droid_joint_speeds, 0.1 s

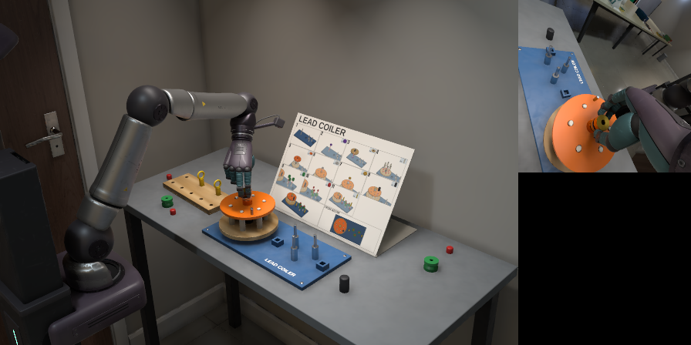R joints 6 34 13 73 -26 105 149, 511 -59 939, 0 0 -100, -78 -63 0, 24, tips 15 27 124, 24 66 126, 6 66 125, -10 43 56, -22 41 51. Torso joints 543. Base. Camera -463 -1225 1733, 59 68 -44, 74 -68 -5

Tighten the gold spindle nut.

[0.01, -0.46, 0.21, 0.72, -0.72, -0.86, -1.27, 0.68, 0.000, -0.018, 0.001, 0.001, 0.015, 0.001, 0.001, 0.015, 0.000, 0.000, 0.000, 0.000, 0.000, 0.000, 0.000, 0.000, 0.000, 0.000, 0.00]
